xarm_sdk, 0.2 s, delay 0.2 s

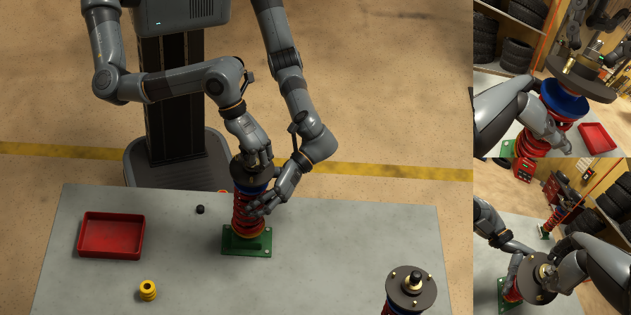R 663 42 367, -1 0 -100, 89 45 -1, 35, tips 17 21 123, 26 73 124, 6 72 125, -13 40 66. L 663 43 232, -23 -85 -47, -96 27 -1, 96, tips 17 13 122, 29 -106 123, 6 -107 125, -13 -40 67. Base. Camera 1735 -347 1725, -61 20 -77, 27 96 3
right.set_servo_cartesian([663.1, 42.3, 366.7, -179.6, -0.1, 116.5])
right.set_gripper_position(311)
right.move_thumb(16.6, 20.8, 123.2)
right.move_index(25.9, 72.8, 124.4)
right.move_middle(5.6, 72.2, 124.6)
right.move_ring(-13.1, 40.3, 66.4)
left.set_servo_cartesian([663.0, 42.7, 231.6, -178.4, -61.7, -107.3])
left.set_gripper_position(850)
left.move_thumb(16.8, 13.0, 121.8)
left.move_index(29.1, -106.0, 123.5)
left.move_middle(5.6, -106.9, 124.6)
left.move_ring(-13.1, -40.4, 67.0)
base.move(0.0, 0.0, 0.0)

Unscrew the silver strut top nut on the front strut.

right.set_servo_cartesian([660.2, 37.3, 366.5, -179.6, 0.2, 101.6])
right.set_gripper_position(221)
right.move_thumb(16.9, 26.5, 123.9)
right.move_index(25.8, 68.3, 124.4)
right.move_middle(5.6, 66.7, 124.6)
right.move_ring(-13.1, 40.3, 67.4)
left.set_servo_cartesian([663.0, 42.5, 231.7, -178.4, -61.7, -107.3])
left.move_thumb(16.8, 12.7, 122.0)
left.move_ring(-13.1, -39.4, 66.0)
